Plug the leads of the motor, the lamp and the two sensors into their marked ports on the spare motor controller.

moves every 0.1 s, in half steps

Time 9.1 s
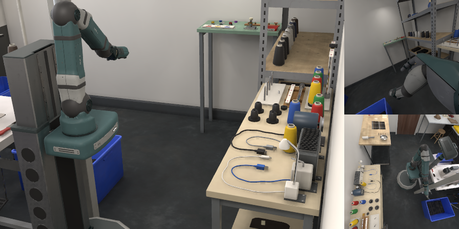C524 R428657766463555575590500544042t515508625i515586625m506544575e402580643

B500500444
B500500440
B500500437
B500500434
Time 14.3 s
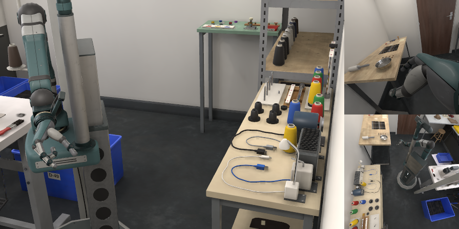C524 R417657521571554456447500415042t515508625i515586625m506544575e374580639

hold
B495500504
B488500513
B479500523
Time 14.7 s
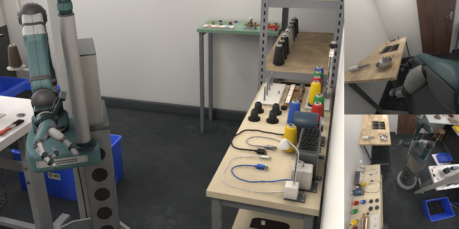C524 R420657522572554456448501415042t515508625i515586625m506544575e376580640

B471499531
R503500500 B463499539
B456498546
B450498553
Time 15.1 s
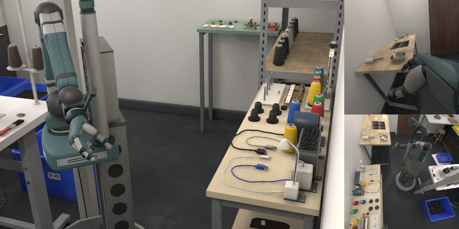C524 R443657529575554463456501410042t515508625i515586625m506544575e390580642

R501498501499500501500 B444497560
B438496564
R501500501500500500500 B434496569
B431495571
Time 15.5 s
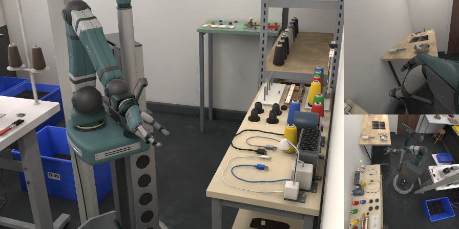C524 R492657551581555479475500403042t515508625i515586625m506544575e415580650

B428495575
B426495576
R500498503 B425495577
B426494578
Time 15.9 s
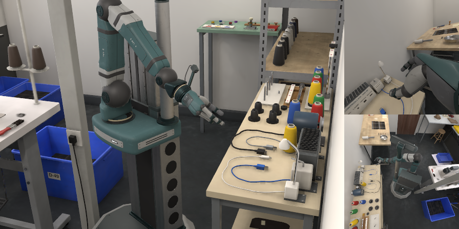C524 R534657581584555495494500400042t515508625i515586625m506544575e442580666

B428494576
B430495572
B433495567
B437496564
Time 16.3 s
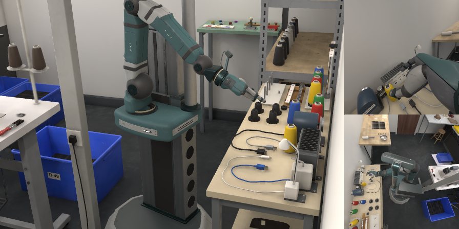C524 R577657629582555516519500402042t515508625i515586625m506544575e465580686

B442496559
B448497553
B454497547
R499500499 B461498539
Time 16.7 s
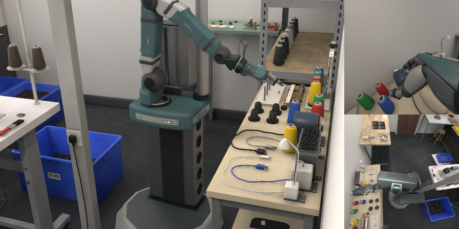C524 R598657667579555529534500406042t515508625i515586625m506544575e478580705

B469498531
R499500499 B477499523
B485499515
R497500497
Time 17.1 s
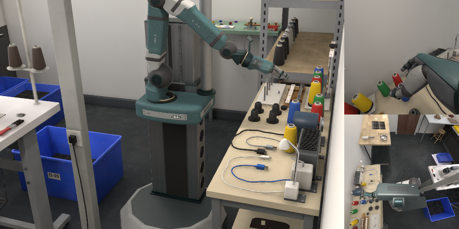C524 R606657685576555534541500409042t515508625i515586625m506544575e484580714

hold
hold
hold
hold
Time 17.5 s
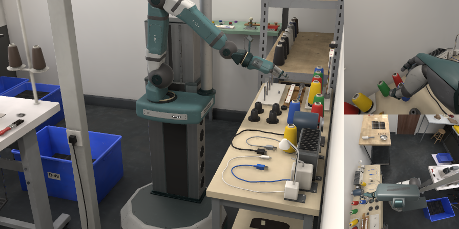C524 R606657685576555534541500409042t515508625i515586625m506544575e484580714

hold
hold
hold
hold
hold
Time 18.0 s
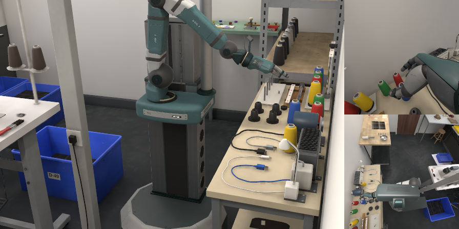C524 R606657685576555535541500409042t515508625i515586625m506544575e484580714

R496506487500504500500 B500500500
R491514473500506500500
R484526453500512500500
R479534435500516500500
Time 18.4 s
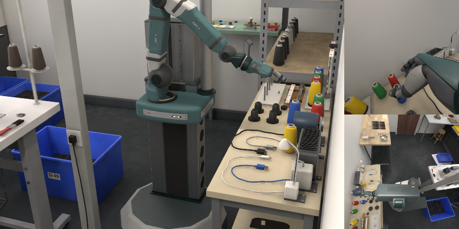C524 R604660680578554531537500407042t515508625i515586625m506544575e485580714

R473542421500518500500
R470548411500520500500
R468548407500522500500
R469548404500522500500
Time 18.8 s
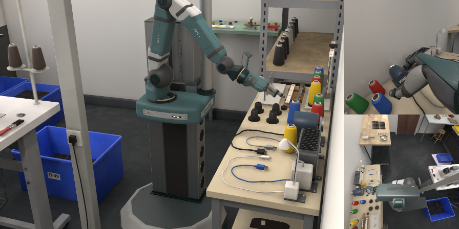C524 R598671660582554519522500402042t515508625i515586625m506544575e492581709

R469548404500522500500
R467550402500522500500
R469548404499522501500
R469548404499520501500
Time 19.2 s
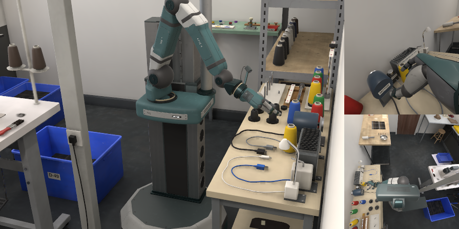C524 R593680643583555508509501400042t515508625i515586625m506544575e501584700

R468548407500520500500
R470546411499518499500
R480540426500514500500
R498532442500508500500
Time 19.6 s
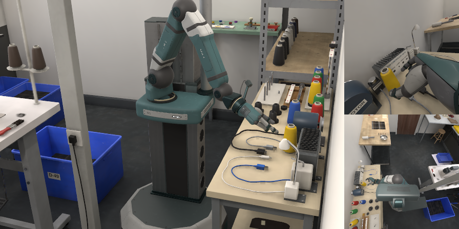C524 R588690624584555497496501400042t515508625i515586625m506544575e508589689

R521524464
R538518482500498500500
R546512493499494501500
R547510498499494501500
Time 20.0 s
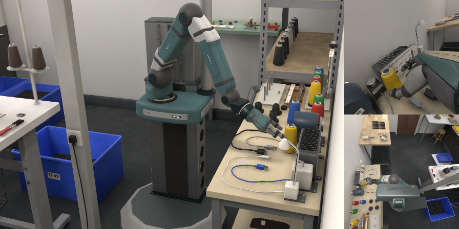C524 R596693621584555499498500400042t515508625i515586625m506544575e514594684

R541510500500494500500
R533508500
R518504499
hold
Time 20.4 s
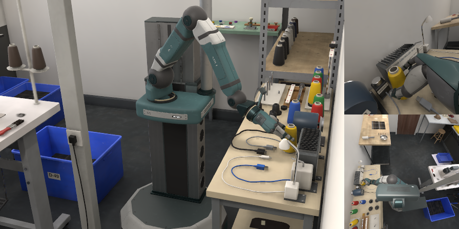C524 R602695621584555501501501400042t515508625i515586625m506544575e518596682

hold
hold
Rt500505500i499494501
hold
Rt500505500i500494500
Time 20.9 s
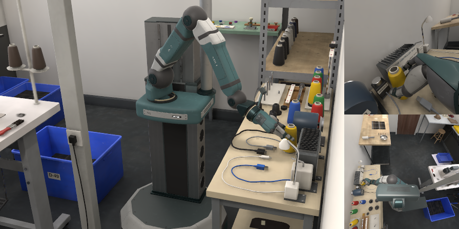C524 R602695621584555501501501400036t515512625i515581626m506544575e518596682

Rt500504500i500495500
Ri500494500
Rt500503500i500495500
Rt500503500i500494500
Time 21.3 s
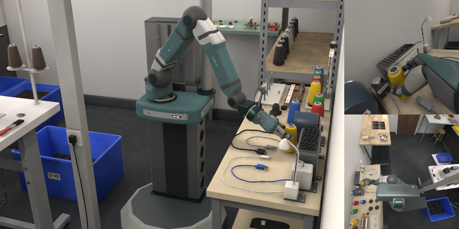C524 R602695621584555501501501400029t515515625i515575626m506544575e518596682

Rt500504500i500499500
Rt500504500
Rt501506499i501492499m500500499
Rt501512498i502484497m500500497
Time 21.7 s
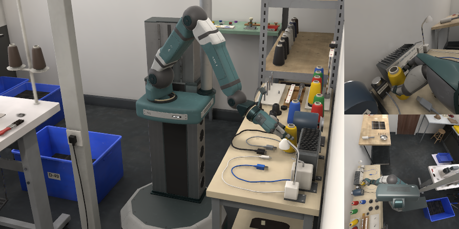C524 R602695621584555501501501400027t515517624i515574626m506544574e518596682

Rt501517497i502478495
R499490501i502481495m500500497
R496476501t501520496i502480495m500500497
R489464494t502520496m500500497
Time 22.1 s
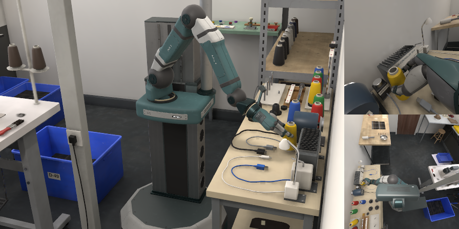C524 R602693621584555501501501400026t515517624i515572625m506544571e517595683

R481458479500506500500m500500497
R471466456500510500500
R462484432500514500500m500500497
R455496413500518500500
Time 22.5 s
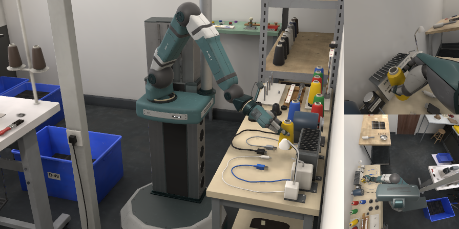C524 R595687610583555494493501400026t515517624i514572625m506544567e512593684

R452500403500518500500m500500497
R449498400500518500500
R450498396500518500500m500500497
R455500395499518499500
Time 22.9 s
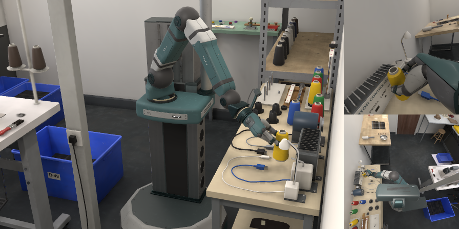C524 R586686589582555483480501402026t515517624i514572625m506544564e511596676

R459500394499516499500
R462500394499516501500t501520496m500501499
R463500395499514501500
R468504407500512500500
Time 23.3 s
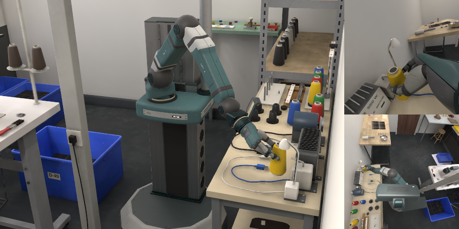C524 R579687570580555476471500404026t515517624i514572625m506544563e510602667

R475510425500510500500
R484518450
R490524474
R496522490
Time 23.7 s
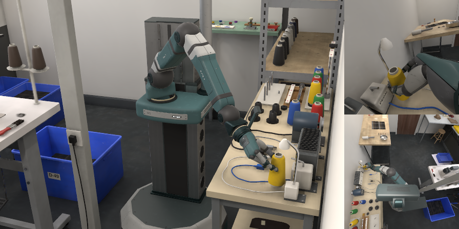C524 R576690559579555472467500406026t514517624i514572625m506545562e511607660

hold
R499502501
R499498501
hold
hold
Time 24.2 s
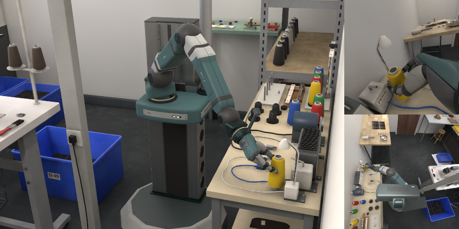C524 R576692558579555472466500406026t514517624i514572625m506545562e511608660

R500506500
R500514500
R500518500
R500516500
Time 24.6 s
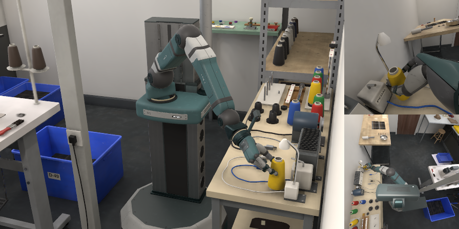C524 R576694558579555472466500406026t514517624i514572625m506545562e511609659

R500510500
hold
R500504500500500500500
hold
Rt500515498i502485497
Rt500505499i501495499
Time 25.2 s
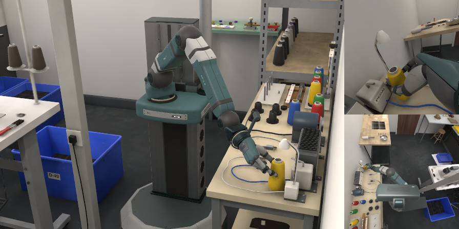C524 R576695558579555472466500406027t515516624i515573625m506545562e512610658

Rt500499500i500501500
Rt500497500i500503500
Rt500495500i500505500
Rt500491500i500511500m500499505
Rt500494500m500499506
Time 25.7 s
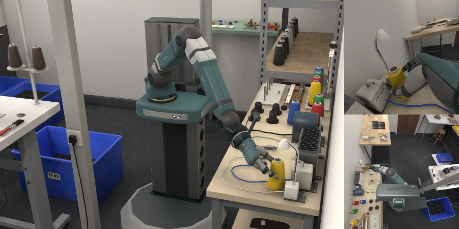C524 R576696558579555472466500406038t515510625i515581626m506544565e512610658

R500498500t500498500i501506500m500501507
Ri501501500m500500506
Rm500500506
Rt500501500i500499500m500499504
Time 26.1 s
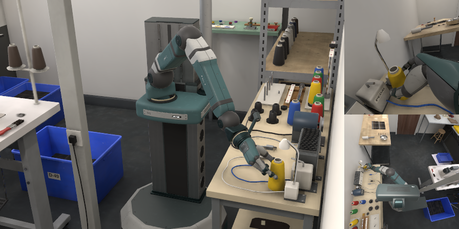C524 R576695558579555472466500406039t515509624i515584625m506544573e512610658

hold
R499498501m500500501
R486494505500502500500
R470490512500504500500
R455486522500504500500
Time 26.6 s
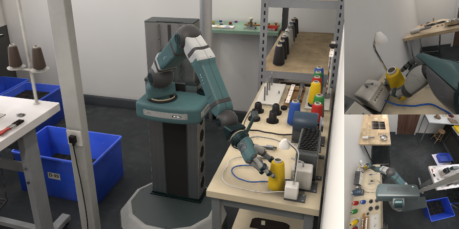C524 R573694559579555471465500406039t515510624i515584625m506544574e510608659

R451484532500506500500
R467490550500502497500
R488496558500498497500
R500502541
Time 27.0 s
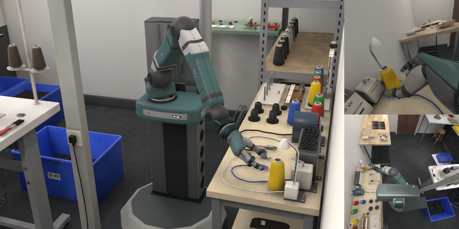C524 R566692567579554469463500407039t515510624i515584625m506544574e507602665

R502500517
hold
hold
R511504539499496499500t500505500i500494500
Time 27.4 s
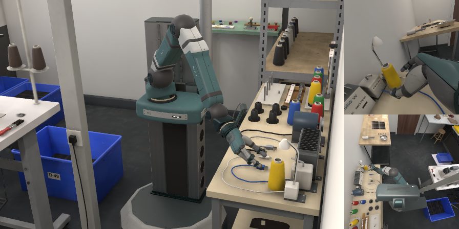C524 R567692571579554470464500407039t515510624i515584625m506544574e507601666

R520510577499492496500t500511500i500488500
R526510599499488496500t500511500i500488500
R526512599499488496500t500510500i500493500
R524514597499488496500t500503500i500495500
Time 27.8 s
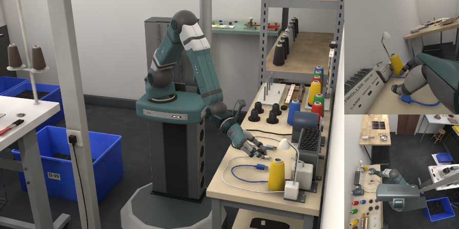C524 R570694586582551474470500405024t515519625i515573626m506544574e508597672

R520518593499488496500t500503500
R509528584500490497500t500500499
R499538569500492497500t500507498i500492498m500500499
R494536549t500503499i500496499m499500500
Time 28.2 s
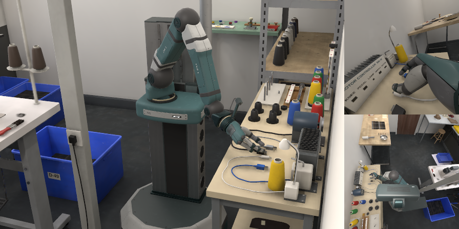C524 R572700605585549480477500403017t515524624i515568625m506544574e511597674

R494528532t500507499i501492498m500500498
R496514517t501510498i502490497m500500497
Rt500498501i500504501m500500501
R501500501i499508502m500500502
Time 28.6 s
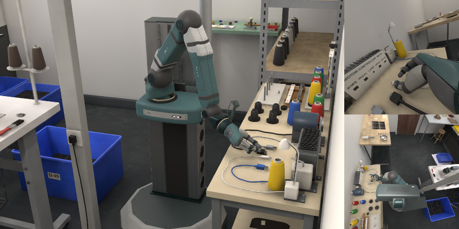C524 R571703610585549481478500402005t516532622i517559623m506544572e512598673

Rt499493502
hold
R509508498500498500500
R516516494
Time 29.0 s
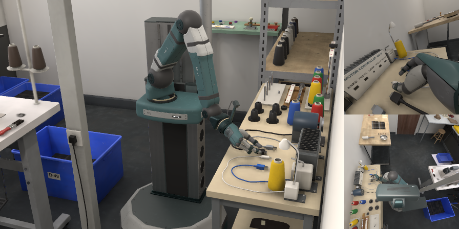C524 R572704610585549482479500402016t515525624i516568625m506544574e513599673

R517524492500498500500
R514530495
R509528498
R504524499
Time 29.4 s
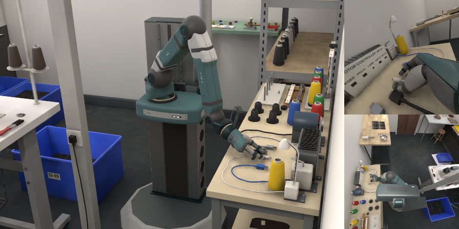C524 R575710609586549483480500402016t515525624i516568625m506544574e517603669

R500514500
hold
hold
Rt498506500i499496500
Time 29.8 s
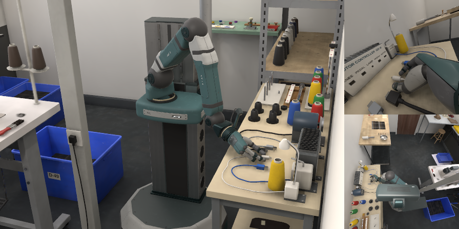C524 R575711608586548483480500402016t516525624i516568625m506544574e518605668

Rt499506500
Ri500495500
Rt499505500i500494500
Rt499505500i500494500
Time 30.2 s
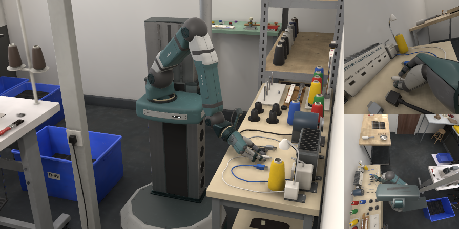C524 R575711608586548482480500402008t516531625i516564626m506544574e518605668

Ri500494500
Rt499505500i500493500
Rt498505499i500492499
Rt499502499i500496499
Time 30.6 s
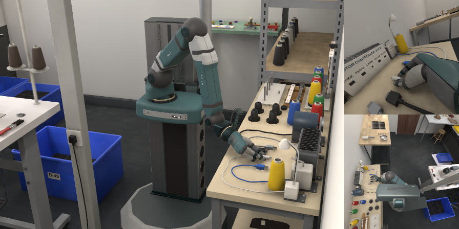C524 R575711608586548482480500402002t516535625i516560627m506544574e518605668

Rt499509497i501490496m500500499
Rt501516494i503483493m500500497
Rt501521492i503479491
R500500500i503481492m500500497
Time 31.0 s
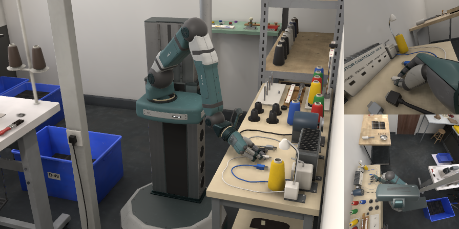C524 R575711608586548483480500402000t516535624i516558625m506544572e518605668

R501488499m500500497
R506472497503500500500m500500497
R519460491513502496500t501514495i503486495m500500497
R530460483524506494500t501509497i502491497m500500497
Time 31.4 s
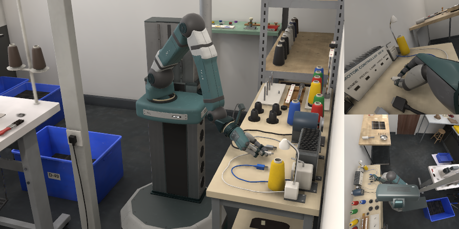C524 R578705607586548484479506402001t516535624i516558626m506544568e516601671

R532472479526508493500m500500497
R531484480524508494500t501510497i501490497m500500497
R536492477526510493500t501512496i501488496m500500497
R541494476529510493500t501509497i501490497m500500497
